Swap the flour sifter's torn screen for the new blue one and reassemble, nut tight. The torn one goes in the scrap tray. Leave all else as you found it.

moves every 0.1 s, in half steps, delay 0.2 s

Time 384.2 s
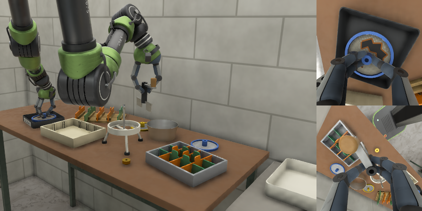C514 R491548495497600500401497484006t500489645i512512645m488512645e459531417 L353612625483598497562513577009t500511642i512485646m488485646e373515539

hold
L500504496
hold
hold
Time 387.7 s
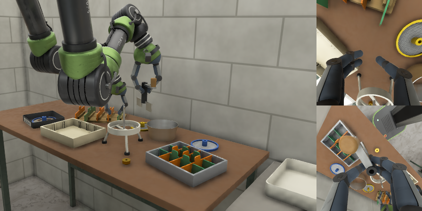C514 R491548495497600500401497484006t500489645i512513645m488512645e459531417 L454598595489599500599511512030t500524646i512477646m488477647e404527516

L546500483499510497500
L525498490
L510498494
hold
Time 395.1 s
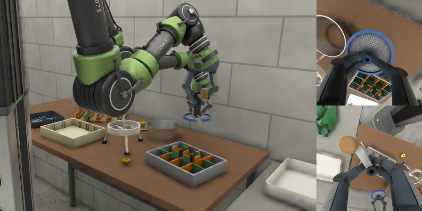C514 R526548468497600501402497518006t500489645i512513645m488512645e469531404 L534585568491600503594510468010t500512643i512485646m488487646e458525516

B472504573
B472504572
B474504568
Lt500473485 B478503560
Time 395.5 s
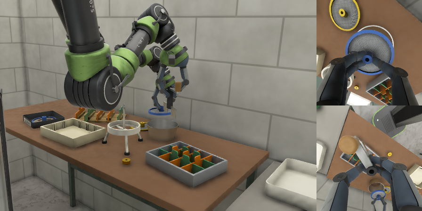C514 R504548487497600500400497497006t500489645i512513645m488512645e463531412 L492585586491600501599509488010t500512643i512485646m488487646e429525519

B482502549
B487502534
B493502518
hold
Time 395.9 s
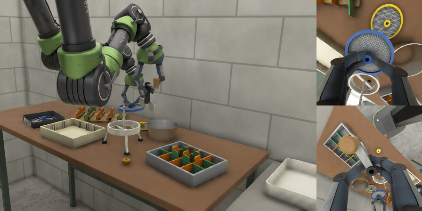C514 R490548495497600500401497484006t500489645i512513645m488512645e458531417 L465585592491600500600509501010t500513643i512485646m488487646e409525518

hold
hold
hold
hold
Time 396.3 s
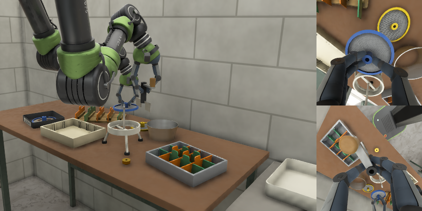C514 R491548496497600500401497484006t500489645i512513645m488512645e458531418 L465586593490600500600510501010t500513643i512485646m488487646e408525518

L495494493
L495488487500502500500
L494480477
L488468461502504501500
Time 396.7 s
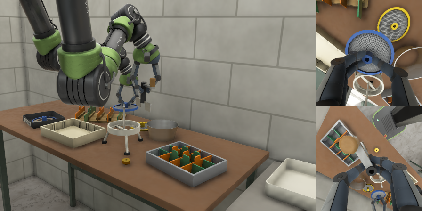C514 R490548496497600500401497484006t500489645i512513645m488512645e458531417 L464585592491600500600509501010t500513643i512485646m488487646e407526518

L482458446502506501500t500474486i500529484
L475446428501508503500
L472438417499510502500
L467434408499512502500
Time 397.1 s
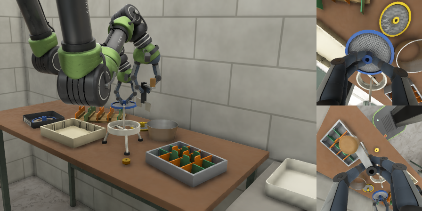C514 R490548496497600500401497484006t500489645i512513645m488512645e458531417 L462578584490599501599510497010t500513643i512485646m488487645e404529511

L465436403501512503500
L464444396500512504500
L463454393500512504500
L462468392498512504500
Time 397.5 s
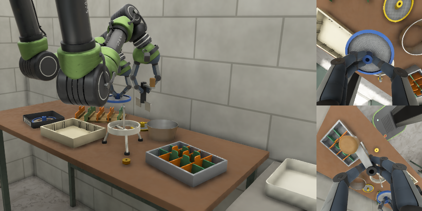C514 R490548496497600500401497484006t500489645i512513645m488512645e458531417 L456567568489599503599511490010t500513643i512485646m488487645e397532499

L463482395499510502500
L467492408499508502500
R499498497 L473496422499508502500
L479498443499506502500
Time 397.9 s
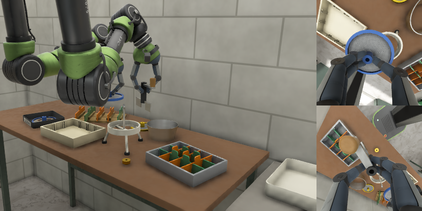C514 R490548496497600500401497484006t500489645i512513645m488512645e458531418 L450563550488599504598513484010t500513643i512485646m488487645e388533486

L484500459499504502500
L491500478
L496498489
hold
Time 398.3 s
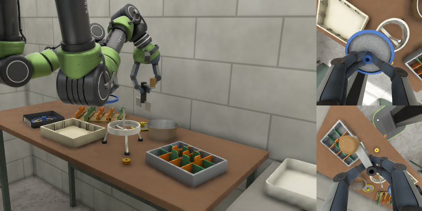C514 R490548496497600500401497484006t500489645i512513645m488512645e458531418 L447563542487599504597514481010t500513643i512485646m488487645e383533481

hold
hold
L513500502
L528502507
L548504515
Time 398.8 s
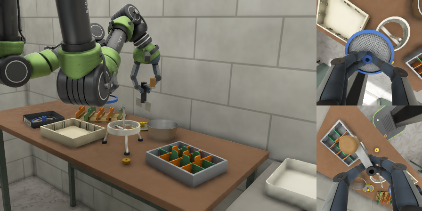C514 R490548496497600500401497484006t500489645i512513645m488512645e458531418 L447563542487599503597514481010t500513643i512485646m488487645e384533481

L561506521499500497500
L573506525
L573506525497500496500
L564506520
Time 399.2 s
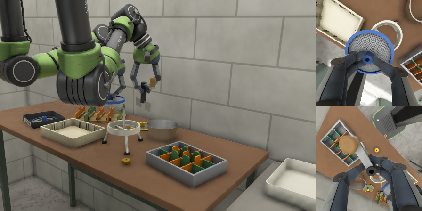C514 R490548496497600500401497484006t500489645i512513645m488512645e458531418 L459565546487599503597513481010t500513643i512485646m488487645e390533487

L550506516
L530510508
L514512503
L504514500
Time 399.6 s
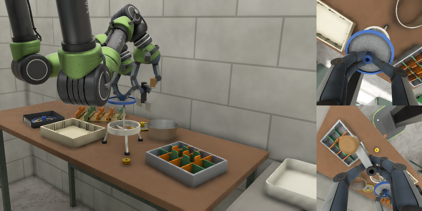C514 R490548496497600500401497484006t500489645i512513645m488512645e458531418 L467566549488599502597512481010t500513643i512485646m488487645e396532493

L501514498
L499514497
L498512499
hold
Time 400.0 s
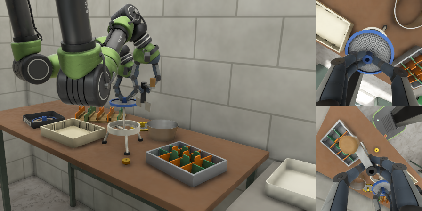C514 R490548496497600500401497484006t500489645i512513645m488512645e458531418 L468569549488599502597512481010t500513643i512485646m488487645e396532493

hold
L499500497
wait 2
Lt500474486i500529483
L499500497
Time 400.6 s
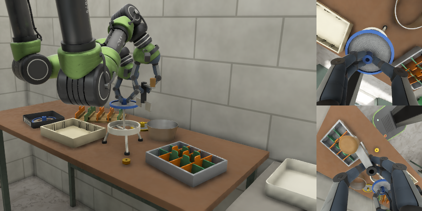C514 R490548496497600500401497484006t500489645i512513645m488512645e458531418 L467570549488599502597512481010t500513643i512485646m488487645e396533493

L499510497
L499526497
L499542497
L499556497
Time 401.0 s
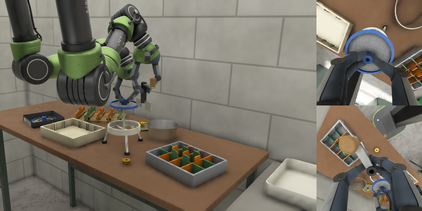C514 R490548496497600500401497484006t500489645i512513645m488512645e458531418 L467571549488599502597512481010t500513644i512486645m488487645e395533493

L499564497
L499566497
L499564497
L499562497
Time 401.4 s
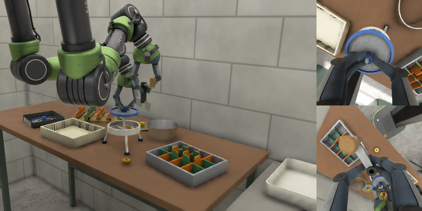C514 R490548496497600500401497484006t500489645i512513645m488512645e458531418 L467583549488599502597512481010t500513644i512486645m488487645e394533492

L499552497
L499542497
L499532497
L499524497
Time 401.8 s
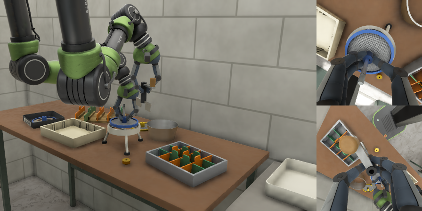C514 R490548496497600500401497484006t500489645i512513645m488512645e458531418 L467592549488599502597512481010t500513644i512486645m488487645e394533492

L499514497
L501506498
hold
hold
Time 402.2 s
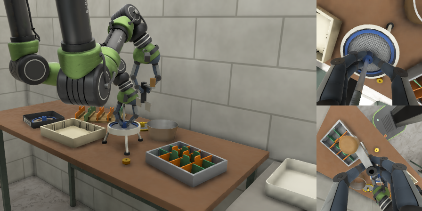C514 R490548496497600500401497484006t500489645i512513645m488512645e458531418 L467596549488599502597512481010t500513644i512486645m488487645e394533492

hold
L499498497t500486494i500516493m500512495
Lt500499500i500501500m500501500
Lt500501500i500499500m500499500
Lt500502500i500498500m500498500
L499498497t500503500i500497500m500497500
L499496497t500506500i500495500m500493500
L499482497t500507501i500494500m500492500
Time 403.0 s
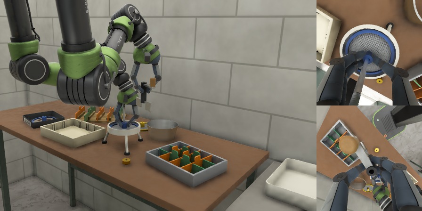C514 R490548496497600500401497484006t500489645i512513645m488512645e458531418 L468596549488599502597512481016t500516644i512483646m488485646e394533492

L499466497i500496500m500494500
L499442497i500498501m500498501
L499424497t500497501i500503501m500503501
L499406497m500504500
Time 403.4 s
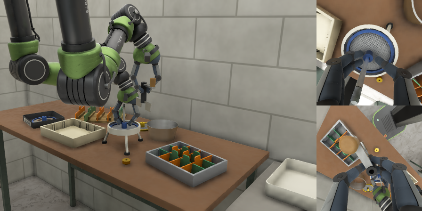C514 R490548496497600500401497484006t500489645i512513645m488512645e458531418 L468593549488599502597512481029t500523645i512477646m488477646e394533491

L500398500t500499500i500502500m500501500
L504396506500500500500t500492497i500507498m500507498
L510406516502500496500t500499500i500502500m500502500
L523442536505502485500t500494499i500505499m500505499
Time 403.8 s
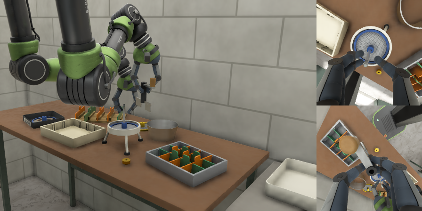C514 R490548496497600500401497484006t500489645i512513645m488512645e458531418 L468577549489599502597511481024t500520645i512480647m488480647e395533493

L535486555511504474500t500502502i500499501m500499501
L545532571511506468500t500502501
L549560577511506468500
L552576581511506468500
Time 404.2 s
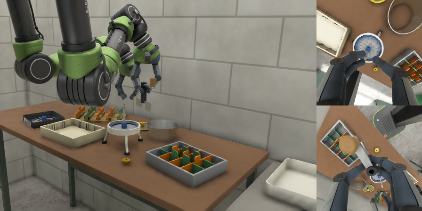C514 R490548496497600500401497484006t500489645i512513645m488512645e458531418 L472568556499600506598502480017t500517645i512483646m488483646e398532496

L550584580514506467500
L549586577514506467500
L544582573514504467500
L540572564512504470500
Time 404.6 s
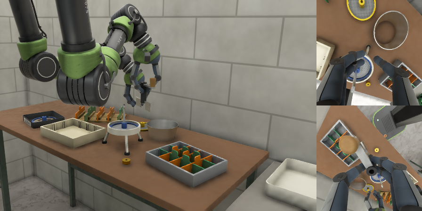C514 R490548496497600500401497484006t500489645i512513645m488512645e458531418 L483584573521597513595483475020t500519646i512482647m488482647e401531502

L532560553511502474500
L525544539510502480500
L518530527507502486500
L510516512
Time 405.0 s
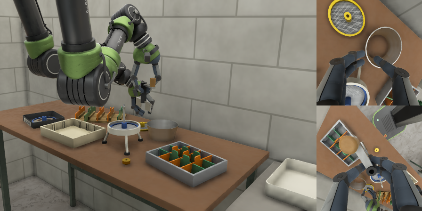C514 R490548496497600500401497484006t500489645i512513645m488512645e458531418 L489594582535592518591471472020t500519646i512482647m488482647e405529509

hold
hold
L499498497
hold
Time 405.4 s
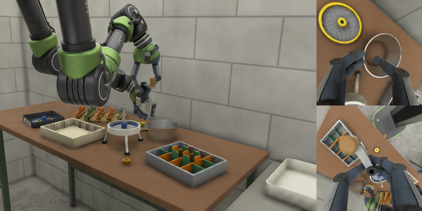C514 R490548496497600500401497484006t500489645i512513645m488512645e458531418 L491597585539590520590467470020t500519646i512482647m488482647e406528511

L499500497
Rt500529482m500477489 L499514497
L501530498
L501544498
L500550500t500495500i500505500m500505500
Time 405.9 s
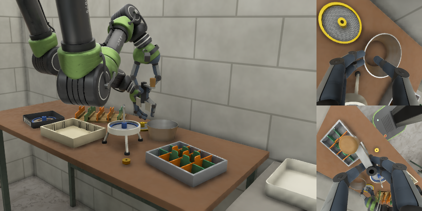C514 R490548496497600500401497484006t500489645i512513645m488512646e458531418 L491599585539590520590467470020t500519646i512482647m488482647e406528512

L499546497t500494500
L498536499t500494500i500506500m500506500
L499520497t500494500i500506500m500506500
Lt500494500i500506500m500506500
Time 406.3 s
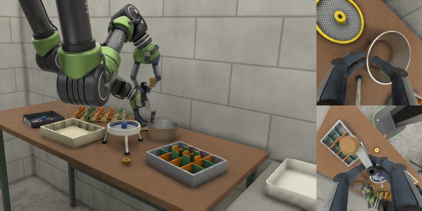C514 R490548496497600500401497484006t500490644i512513645m488512646e458531418 L491607586539590520590467470011t500514646i512486647m488486647e409526516

Lt500494500i500506500m500506500
Lt500499500i500506500m500506500
Lt500491495i500507496m500507496
Lt500478487i500516491m500516491
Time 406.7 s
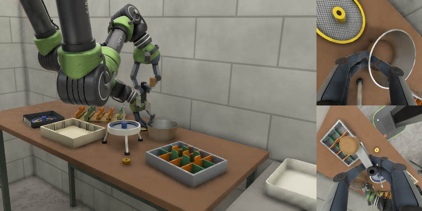C514 R490548496497600500401497484006t500490644i512513645m488512646e458531418 L491609585539590520590467470000t500509646i512492648m488492648e409526516

L499498497t500468477i500523485m500524485
Li500524485
Lt500470479i500524486m500525486
L499494497
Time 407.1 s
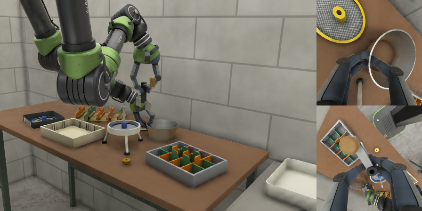C514 R490548496497600500401497484006t500490644i512513645m488512646e458531418 L491609585539590520590468470000t500506644i512494646m488494646e409526516

L499482497
L499466497
L501444498
L499428497
